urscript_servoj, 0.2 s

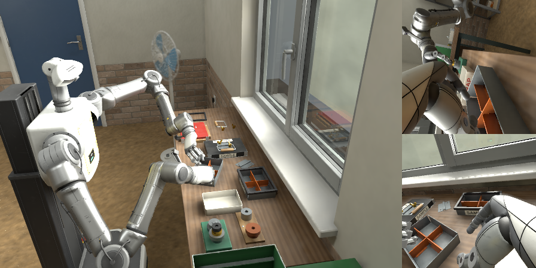R joints 23 39 -19 133 47 -72 72, 577 -129 111, 0 71 -70, 100 0 0, 24, tips 14 22 134, 16 79 135, 7 47 80, -11 44 71. L joints 79 63 -102 120 36 -1 -6, 596 55 64, 56 -35 -75, 36 92 -16, 19, tips 15 -25 122, 18 -72 124, 7 -47 80, -11 -43 71. Torso joints 544. Base. Camera 471 -1196 837, 9 89 -44, 99 -12 -4
servoj([0.4014, 0.6876, -0.3260, 2.3198, 0.8169, -1.2560, 1.2483]) # right
rq_move(195) # right
set_thumb([0.014, 0.022, 0.134]) # right
set_index([0.016, 0.079, 0.135]) # right
set_middle([0.007, 0.047, 0.080]) # right
set_ring([-0.011, 0.044, 0.071]) # right
servoj([1.3776, 1.1057, -1.7804, 2.0922, 0.6262, -0.0126, -0.1074]) # left
rq_move(209) # left
set_thumb([0.015, -0.025, 0.122]) # left
set_index([0.018, -0.072, 0.124]) # left
set_middle([0.007, -0.047, 0.080]) # left
set_ring([-0.011, -0.043, 0.071]) # left
set_torso([0.544])
set_base([0.000, 0.000, 0.0000])

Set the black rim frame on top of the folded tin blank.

rq_move(196) # right
set_thumb([0.014, 0.023, 0.134]) # right
set_index([0.016, 0.078, 0.135]) # right
servoj([1.2123, 1.1733, -1.5885, 2.1521, 0.5877, -0.1241, -0.0516]) # left
rq_move(220) # left
set_thumb([0.016, -0.029, 0.122]) # left
set_index([0.018, -0.069, 0.124]) # left
set_middle([0.006, -0.047, 0.080]) # left
